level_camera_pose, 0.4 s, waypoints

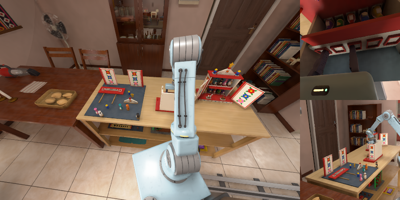R 187 553 526, -4 95 -32, 99 0 -11, 55. Base. Head -19 49. Camera 711, 0 76 65, 100 0 0
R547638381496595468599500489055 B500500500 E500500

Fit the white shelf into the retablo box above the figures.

R547639381496595469599500489046
